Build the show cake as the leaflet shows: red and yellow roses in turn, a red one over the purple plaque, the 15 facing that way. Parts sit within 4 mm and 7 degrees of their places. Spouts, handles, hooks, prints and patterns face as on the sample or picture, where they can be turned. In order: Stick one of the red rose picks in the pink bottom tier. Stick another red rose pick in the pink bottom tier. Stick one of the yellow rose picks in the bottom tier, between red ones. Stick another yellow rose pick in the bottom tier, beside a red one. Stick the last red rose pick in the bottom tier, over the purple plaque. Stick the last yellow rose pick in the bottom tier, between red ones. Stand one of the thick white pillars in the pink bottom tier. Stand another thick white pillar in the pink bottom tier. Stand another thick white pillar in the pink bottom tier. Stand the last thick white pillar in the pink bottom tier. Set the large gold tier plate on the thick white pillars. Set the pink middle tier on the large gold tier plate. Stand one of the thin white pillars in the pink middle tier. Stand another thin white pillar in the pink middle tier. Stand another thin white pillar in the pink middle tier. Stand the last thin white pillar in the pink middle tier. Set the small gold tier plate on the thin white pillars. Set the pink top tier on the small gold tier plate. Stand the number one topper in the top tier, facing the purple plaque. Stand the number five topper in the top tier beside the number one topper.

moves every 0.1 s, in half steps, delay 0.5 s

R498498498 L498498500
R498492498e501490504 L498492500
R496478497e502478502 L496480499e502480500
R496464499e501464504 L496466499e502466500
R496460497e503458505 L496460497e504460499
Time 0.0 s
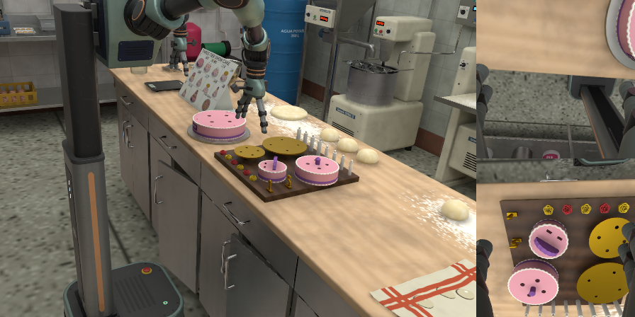C524 R519628600500600500451500587126t500425646i512574647m488574647e497520542 L442628764500600500550500413126t500575645i512426647m488426647e393506761

R496464497e503460505 L496464499e506464499
R496480497e503476507 L498480500e506480499
Re503490505
hold
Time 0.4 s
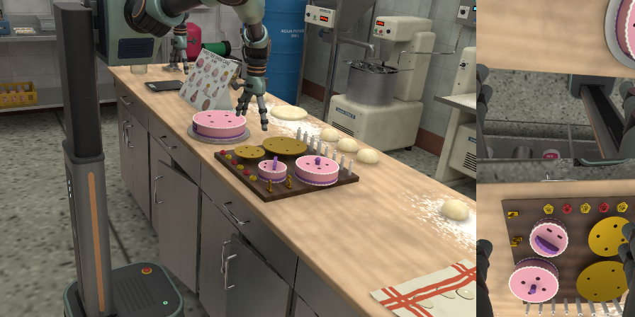C524 R520625600500600500451500587126t500425646i512574647m488574647e497518542 L442625764500600500550500413126t500575645i512426647m488426647e393504761

hold
hold
Lt500499500i500501500m500501500
Lt500491500i500509500m500509500
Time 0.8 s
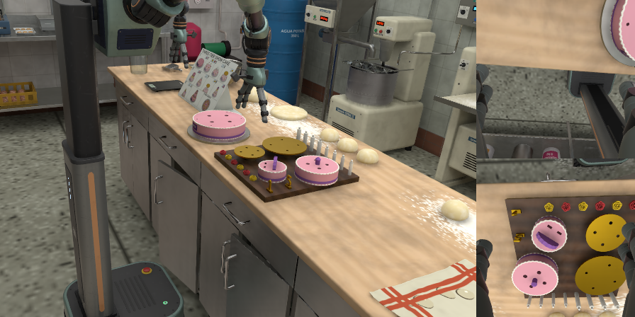C524 R519619600500600500451500587126t500425646i512574647m488574647e498511542 L442619764500600500550500413126t500575645i512426647m488426647e393498761

Lt500488500i500512500m500512500
Lt500489500i500511500m500511500
Lt500492500i500511500m500511500
Lt500493500i500511500m500511500
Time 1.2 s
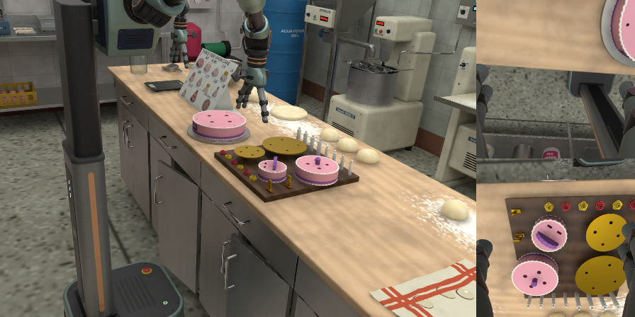C524 R520619600500600500451500587126t500425646i512574647m488574647e498511542 L442619764500600500550500413126t500575645i512426647m488426647e394497761

Lt500494500i500511500m500511500
Lt500494500i500511500m500511500
Lt500494500i500511500m500511500
Lt500493500i500511500m500511500
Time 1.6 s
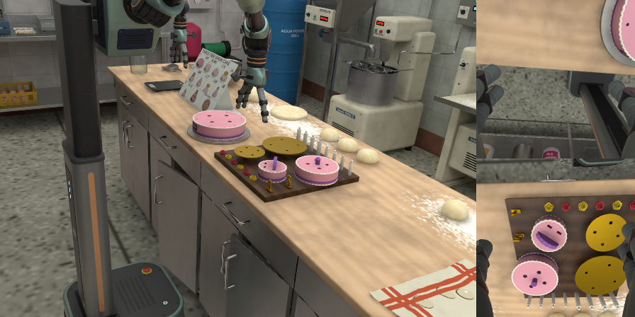C524 R519619600500600500451500587126t500425646i512574647m488574647e498511542 L442619764500600500550500413107t500563646i512439647m488439647e393497761

Lt500492500i500511500m500511500
Lt500491500i500512500m500512500
Lt500491500i500512500m500512500
Lt500491500i500512500m500512500
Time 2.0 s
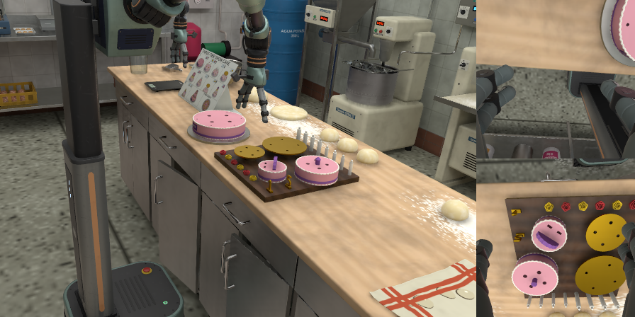C524 R519619600500600500451500587126t500425646i512574647m488574647e498511542 L442619764500600500550500413086t500555646i512452647m488452647e393497761

Lt500491500i500511500m500511500
Lt500489500i500506500m500506500
Lt500488500i500505500m500505500
Lt500487500
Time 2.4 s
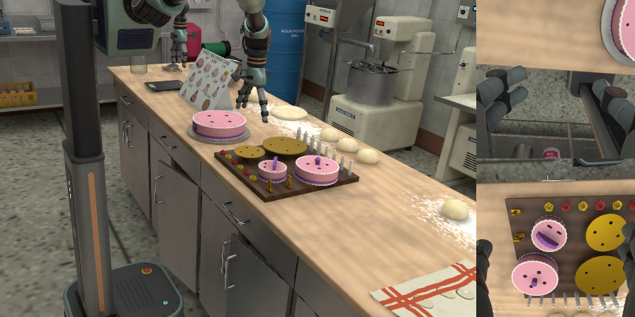C524 R519619600500600500451500587126t500425646i512574647m488574647e498511542 L442619764500600500550500413063t500546646i512465647m488465647e393497761

Lt500496499i500505499m500505499
Lt500490496i500509497m500509497
Lt500497500i500499500m500499500
Li500497501m500497501
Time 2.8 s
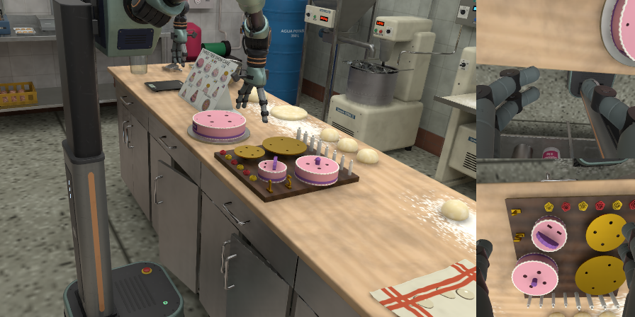C524 R519619600500600500451500587126t500425646i512574647m488574647e498511542 L442619764500600500550500413041t500534646i512476647m488476647e393497761

hold
hold
Li500499500m500499500
hold
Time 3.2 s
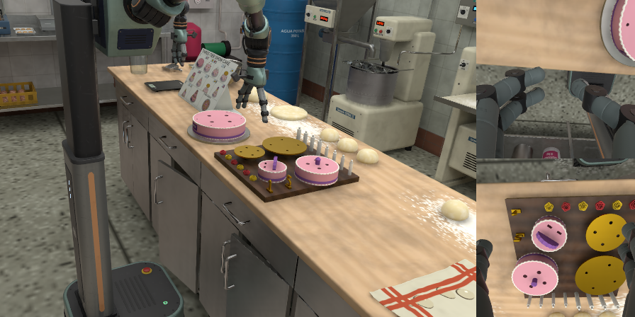C524 R519619600500600500451500587126t500425646i512574647m488574647e498511542 L442619764500600500550500413023t500523644i512483645m488483645e393497761

L496498499
L494496497
L494496497
hold
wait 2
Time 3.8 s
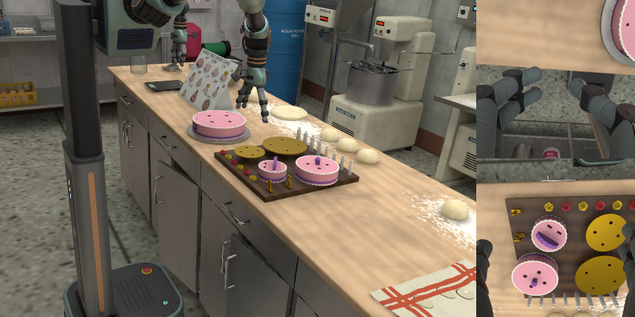C524 R519619600500600500451500587126t500425646i512574647m488574647e498511542 L442619764500600500550500413027t500523646i512478647m488478647e393497761

B499498497
B497494488
B493488476
B490483465
B486477453
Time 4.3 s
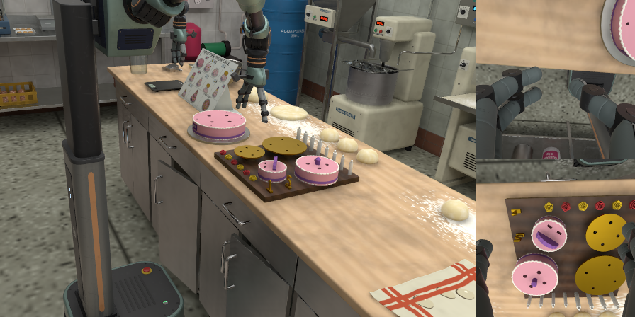C524 R519619600500600500451500587126t500425646i512574647m488574647e498511542 L442619764500600500550500413028t500523646i512478647m488478647e392497761

B483472444
B480468436
B479467431
B478465426
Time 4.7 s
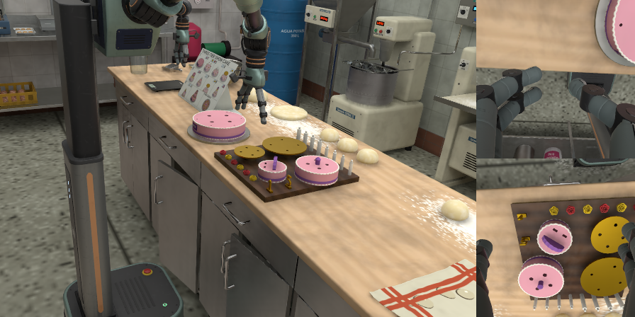C524 R518619595500600499454500589126t500425646i512574647m488574647e494511535 L446620760500600499546500411028t500523646i512478647m488478647e397498759

B477464424
B477463424
B477464424
B478466430
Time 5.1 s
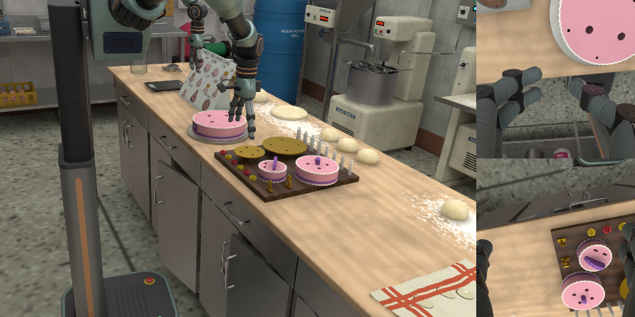C524 R509619561500600500469500595126t500425646i512574647m488574647e475512507 L465619736500600500531500405028t500523646i512478647m488478647e416497743

B480468434
B483471441
B485476448
B488480458
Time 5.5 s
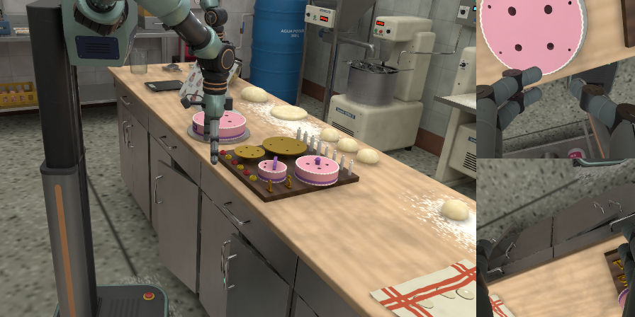C524 R487619518500600500492500600126t500425646i512574647m488574647e442511473 L485619698500600500508500400028t500523646i512478647m488478647e440497717

B491486470
B495491481
hold
hold
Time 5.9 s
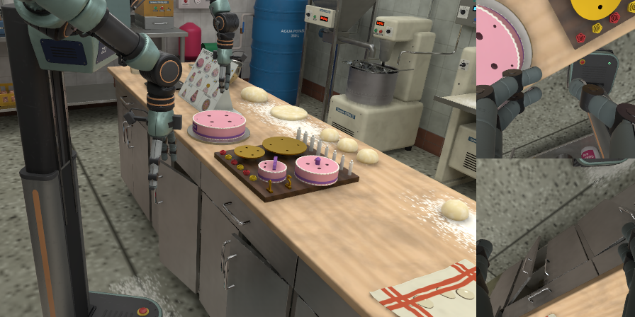C524 R460619484500600501512499599126t500425646i512574647m488574647e408511451 L494619662500600501488501401028t500523646i512478647m488478647e454497690

hold
hold
hold
R493498497
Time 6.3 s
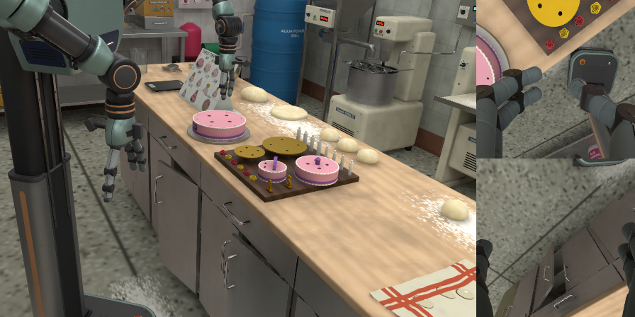C524 R444619471500600500522500598126t500425646i512574647m488574647e390511443 L496619644500600501478500402028t500523646i512478647m488478647e459498676

hold
hold
hold
hold
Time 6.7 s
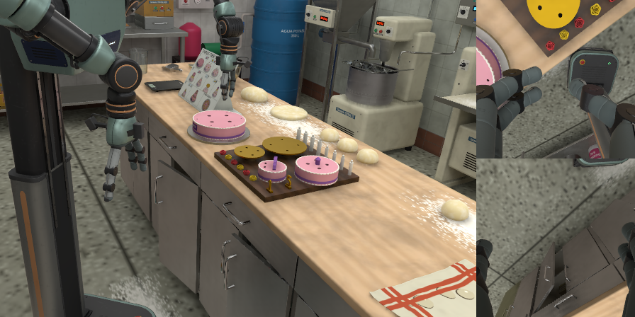C524 R445619472500600500522500598126t500425646i512574647m488574647e390511443 L498620645500600500478500402028t500523646i512478647m488478647e459497676

hold
L496498501500498500500
L493500497497494499500
L491502494494490502500
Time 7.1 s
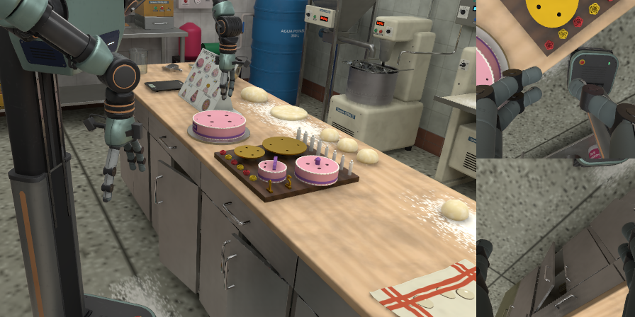C524 R445619471500600500522500598126t500425646i512574647m488574647e390511443 L497619644500600500478500402028t500523646i512478647m488478647e459497676

L489506490491486501500
L490508488489480502500
L487510487486474504500
L486510483483468504500
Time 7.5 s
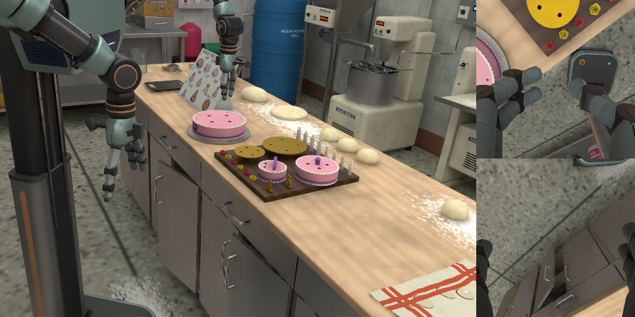C524 R445619472500600500522500598126t500425646i512574647m488574647e390511443 L497619645500600500479500402028t500523646i512478647m488478647e459497676

L483512478482464505500
L481512474479460509500
L481512471478454510500
L483510470476450511500
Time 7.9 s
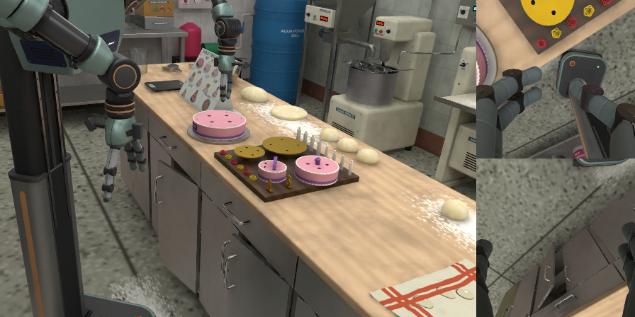C524 R445619472500600500522500598126t500425646i512574647m488574647e390511443 L495621642499600494490494401028t500523646i512478647m488478647e459499678

L484508468474444515500
L485508467471440519500
L490506466468436521500
L496502464465430520500
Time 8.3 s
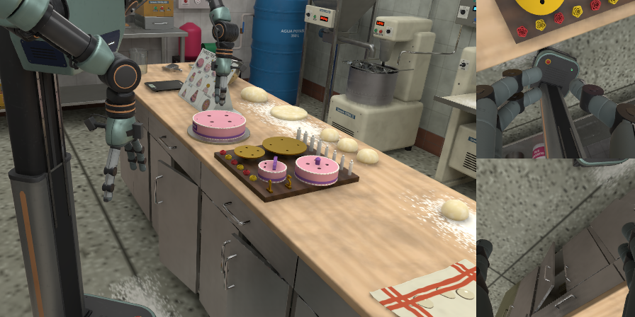C524 R445619472500600500522500598126t500425646i512574647m488574647e390511443 L492623637498598480518480404028t500523646i512478647m488478647e457504684

L510494467464428518500
L525488472459424517500
L536484479456422517500
L542482487454418518500
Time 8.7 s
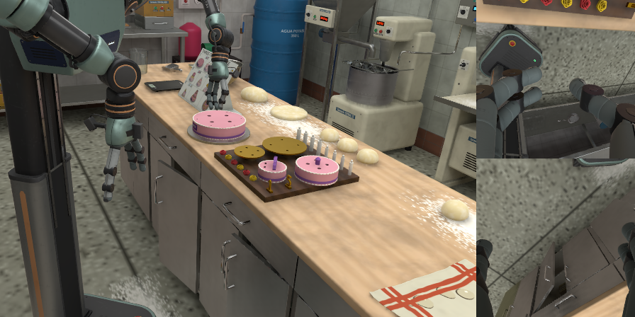C524 R445619472500600500522500598126t500425646i512574647m488574647e390511443 L490626629500592461557468425028t500523646i512478647m488478647e454512691

L547480498450416523500
L546478508446416523500
L545480521441414524500e444572527
L541484533440416525500e444570520
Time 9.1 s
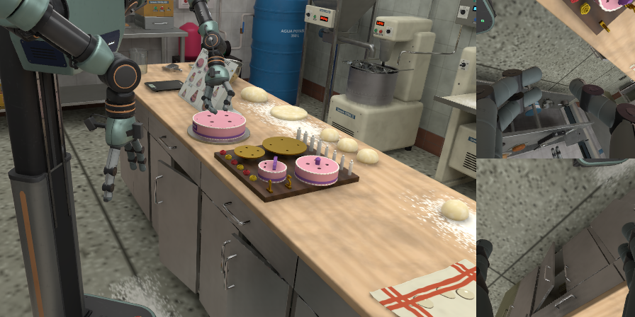C524 R445619472500600500522500598126t500425646i512574647m488574647e390511443 L494625621518576438593465485028t500523646i512478647m488478647e445527702

L537490545435416528500e440574515
L530496557432416527500
L522502567431414526500
L511512576425412525500
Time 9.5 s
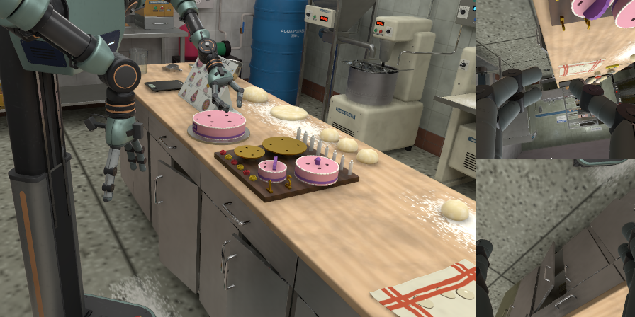C524 R445619472500600500522500598126t500425646i512574647m488574647e390511443 L504621620546559433587485547028t500523646i512478647m488478647e437537708

L498522582424414523500
L485530584423414521500
L471538581425414517500
L457548580424412516500
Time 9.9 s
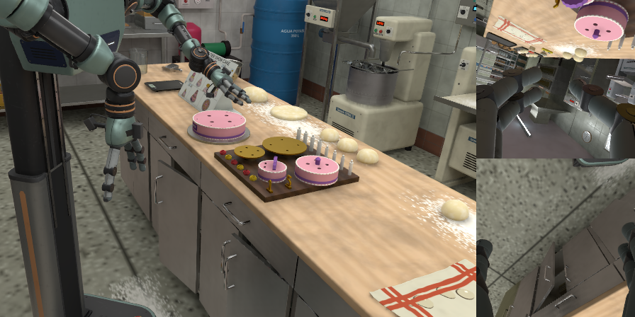C524 R445619472500600500522500598126t500425646i512574647m488574647e390511443 L514619630575542449539534586028t500523646i512478647m488478647e425553711

L444556575426412515500
L434560567429412512500
L442560561432408509500
L472552552438412504500
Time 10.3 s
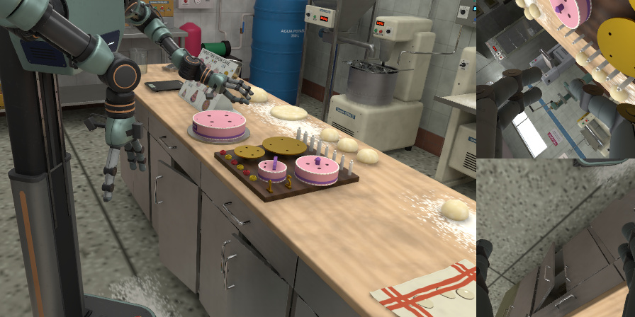C524 R445619472500600500522500598126t500425646i512574647m488574647e390511443 L515624648591537483478579557028t500523646i512478647m488478647e410568709

L497544535444422503500
L507542515448430505500
L509542496451436506500
L509538485452438503500
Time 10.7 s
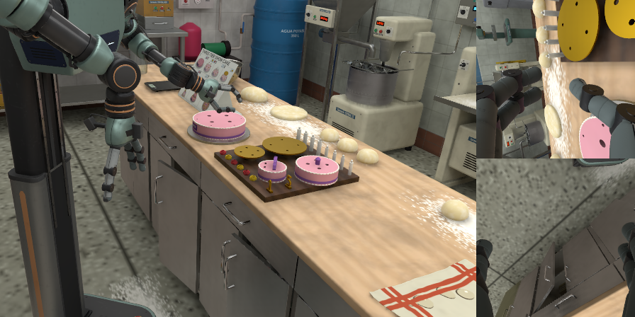C524 R445619472500600500522500598126t500425646i512574647m488574647e390510443 L503636666585549521454587483028t500523646i512478647m488478647e395582701

L509532477453438502500
L508528471455436501500
L510524465458438501500
L512518456462444503500
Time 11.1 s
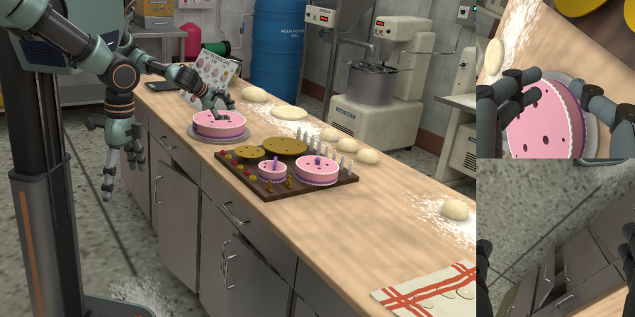C524 R445619472500600500522500598126t500425646i512574647m488574647e390510443 L500648674563566542481565426028t500523646i512478647m488478647e395598689

L512514449463446505500
L512510445468452506500
L510504441469456508500
L510498441472460509500
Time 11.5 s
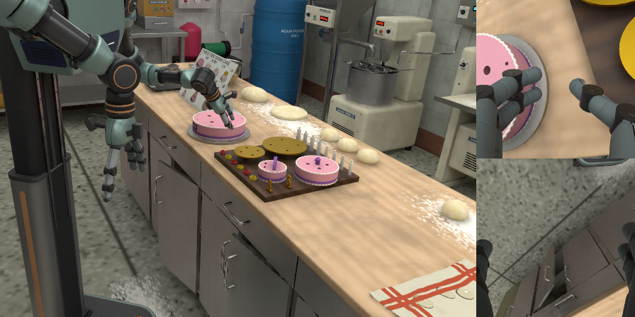C524 R445619472500600500522500598126t500425646i512574647m488574647e390511443 L502656669541582540522534409028t500523646i512478647m488478647e404609676

L510494441475464509500
L509490444478470510500
L507488448479474509500
L506486451482476509500
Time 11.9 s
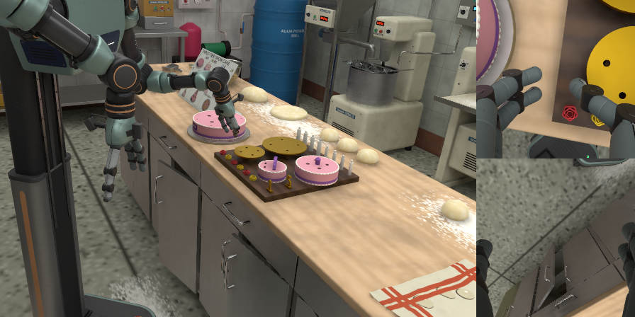C524 R445619472500600500522500598126t500425646i512574647m488574647e390511443 L504660657523593530557512419028t500523646i512478647m488478647e416615664

L506486458487480509500
L505486463488484508500
L502488470490488507500
L501490476492490505500
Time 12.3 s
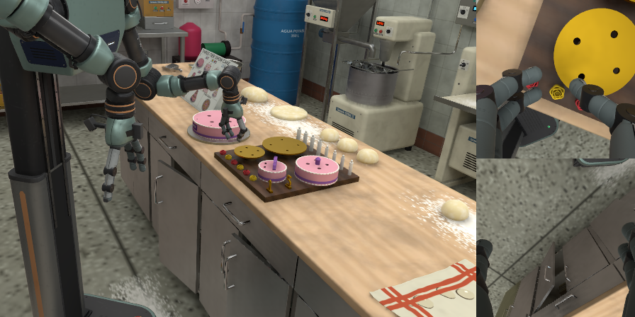C524 R445619472500600500522500598126t500425646i512574647m488574647e390511443 L506659644510598516577503437028t500523646i512478647m488478647e425617655

L501492483495492503500
L499494491497496502500
L498496497
hold
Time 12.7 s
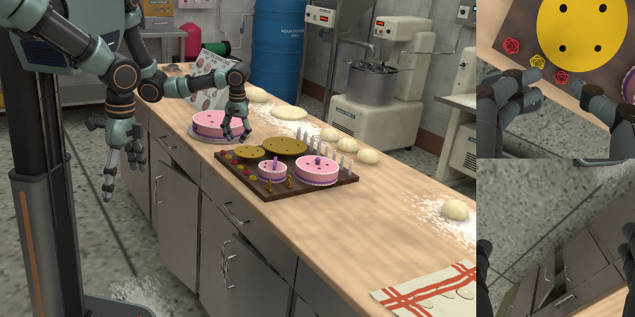C524 R445619472500600500522500598126t500425646i512574647m488574647e390511443 L508657633502600506586502449028t500523646i512478647m488478647e432616649

hold
E502500
E517496
E544489
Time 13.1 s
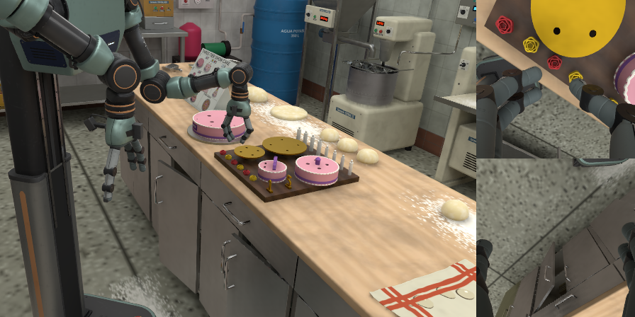C524 R445619472500600500522500598126t500425646i512574647m488574647e389511443 L508655629498600501589502455028t500523646i512478647m488478647e434616646

E578481
E609474
E629470
E637468
E631469
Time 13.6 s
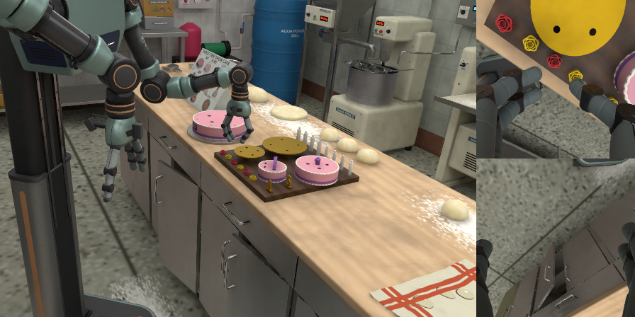C524 R445619472500600500522500598126t500425646i512574647m488574647e389511443 L508655629498600501589502455028t500523646i512478647m488478647e434616646

E611474
E580481
hold
hold
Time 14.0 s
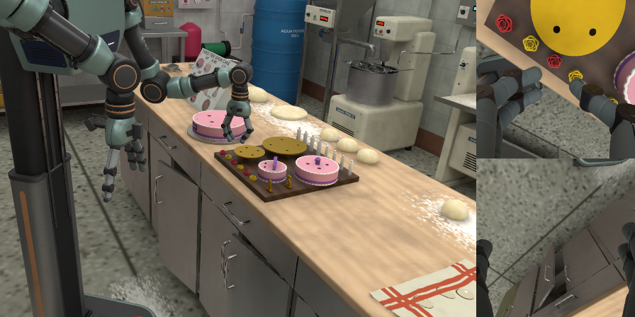C524 R445619472500600500522500598126t500425646i512574647m488574647e390511443 L508655629498600501589502455028t500523646i512478647m488478647e434616646

hold
L499498502
hold
hold
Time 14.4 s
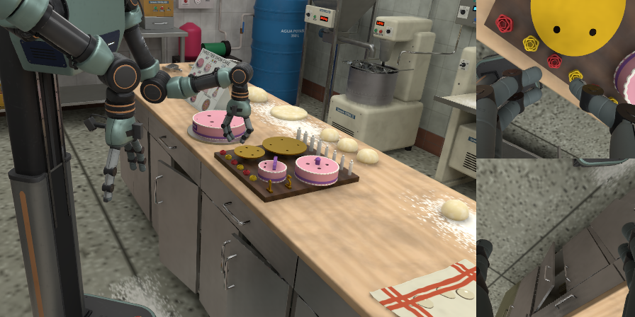C524 R445619472500600500522500598126t500425646i512574647m488574647e390511443 L508655629498600501589502455028t500523646i512478647m488478647e434616646

hold
L497504501500504500500
L497508501500510500500
L496514498500516500500
L495520498498520499500
L494524499498526499500
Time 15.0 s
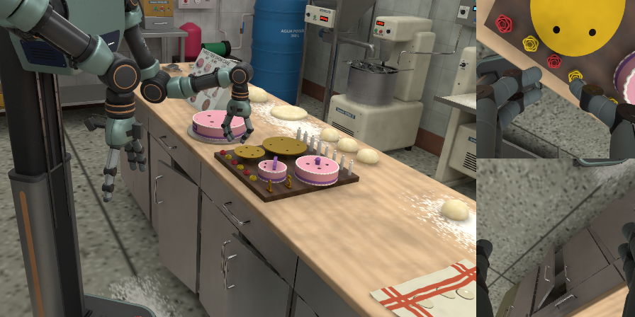C524 R445619472500600500522500598126t500425646i512574647m488574647e390511443 L508655629498600501589502455028t500523646i512478647m488478647e434616646

L496526500500528500500
L497526501501526498500
L499522502501522498500
L499518502500516500500
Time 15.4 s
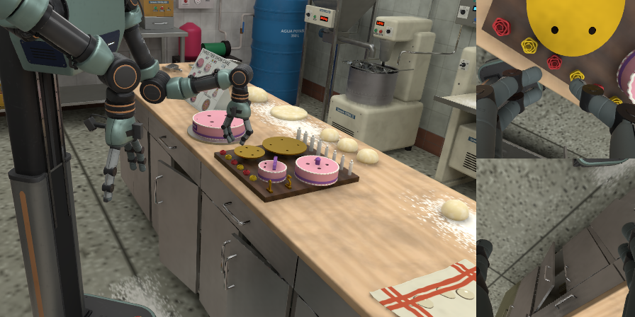C524 R445619472500600500522500598126t500425646i512574647m488574647e390511443 L508657628498600501586503448028t500523646i512478647m488478647e434616645

L499514502500510500500
hold
L497502501
hold
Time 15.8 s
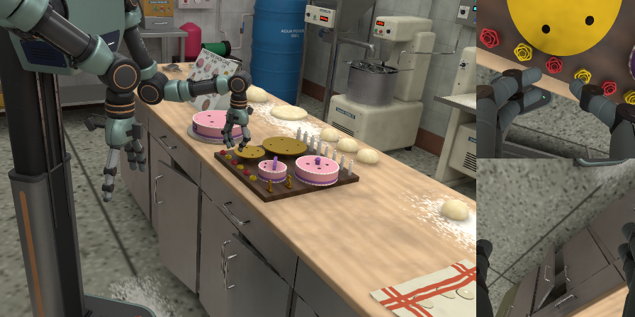C524 R445619472500600500522500598126t500425646i512574647m488574647e390511443 L507663628499600501574502432028t500523646i512478647m488478647e432617644

L497498501
L497500501
L497510501
L497524503
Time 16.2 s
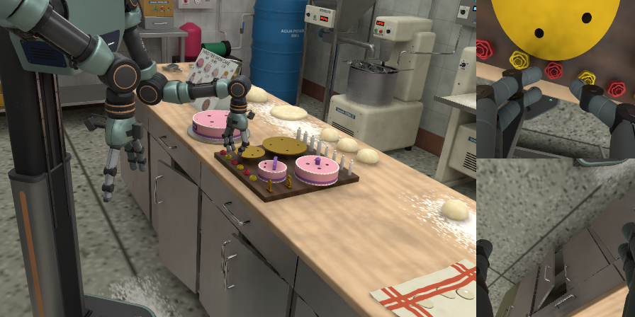C524 R445619472500600500522500598126t500425646i512574647m488574647e390511443 L508666628499600502568502426028t500523646i512478647m488478647e431617644

L497534503500502500500
L497540501
L499534502
L499522502
L497510501
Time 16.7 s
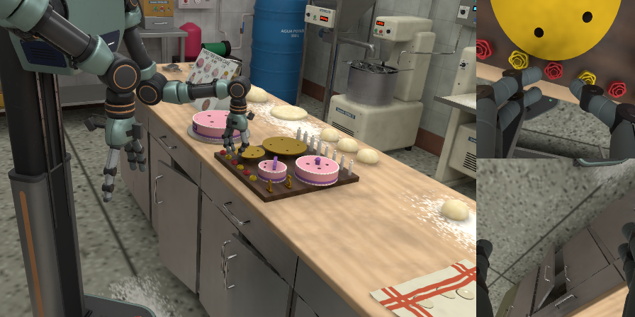C524 R445619472500600500522500598126t500425646i512574647m488574647e390511443 L507667628499600502568502427028t500523646i512478647m488478647e431617644

L497502501
hold
hold
Lt500494500i500505500m500505500
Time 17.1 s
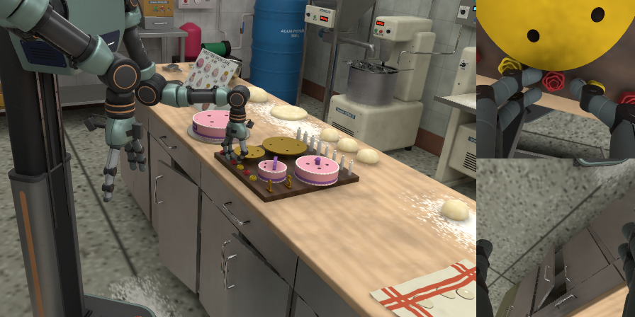C524 R445619472500600500522500598126t500425646i512574647m488574647e390511443 L507676628498600502567502426028t500523646i512478647m488478647e430618643

hold
Li500505500m500505500
L497500503500500500500t500494500i500506500m500506500
Lt500494500i500501500m500506500
Lt500498499i500502499m500501499
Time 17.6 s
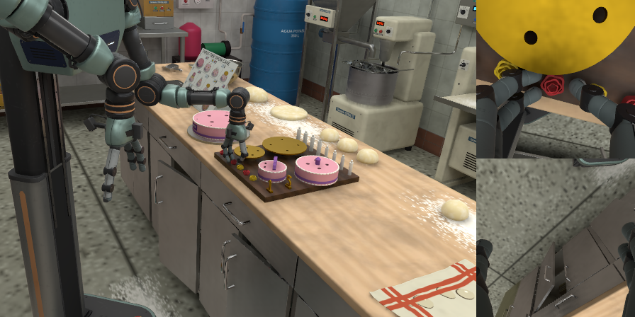C524 R445619472500600500522500598126t500425646i512574647m488574647e390511443 L507677628499600502567502426027t500522646i512478647m488478647e430618642

Lt500490496i500508497m500506497
Lt500483491i500514494m500512494
Lt500478489i500518493m500517493
hold
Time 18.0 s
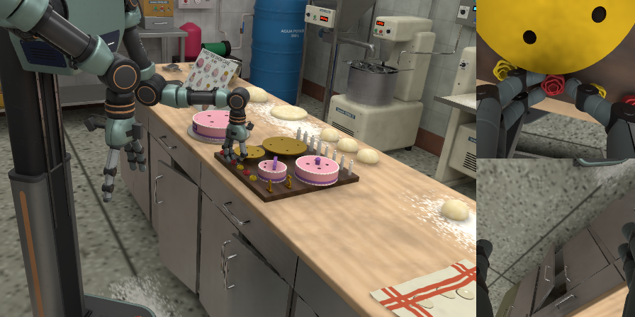C524 R445619471500600500522500598126t500425646i512574647m488574647e390511443 L507677628499600501567502426018t500518646i512483647m488483647e430618642

hold
hold
Lt500486494i500513495m500511496
hold
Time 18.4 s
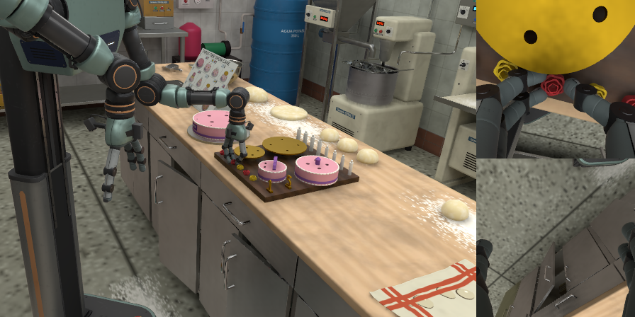C524 R445619472500600500522500598126t500425646i512574647m488574647e390511443 L507677628499600501567502426015t500516645i512484647m488485646e430618642

L499490502
L499476502t500486494
L498456505
L497438512500504500500
L497424525500506500500
L499414541500508500500t500485494
